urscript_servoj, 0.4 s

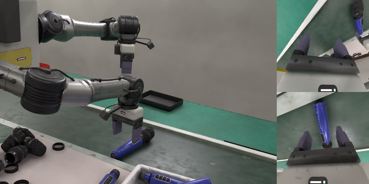R joints 77 -8 -97 73 79 -82 -1, 471 161 67, 0 0 -100, -99 12 0, 72. L joints 30 81 -20 136 92 -103 -93, 326 379 233, 0 0 -100, 59 -81 0, 72. Torso joints 279. Camera 985 -750 581, -44 84 -32, 87 48 7
servoj([1.3482, -0.1348, -1.6854, 1.2747, 1.3822, -1.4244, -0.0127]) # right
rq_move(60) # right
servoj([0.5285, 1.4194, -0.3495, 2.3816, 1.6113, -1.7953, -1.6316]) # left
rq_move(60) # left
set_torso([0.279])

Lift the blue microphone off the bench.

servoj([1.2719, -0.1669, -1.7491, 1.1734, 1.3435, -1.3414, -0.0519]) # right
rq_move(109) # right
servoj([0.5261, 1.4203, -0.3503, 2.3818, 1.6095, -1.7924, -1.6305]) # left
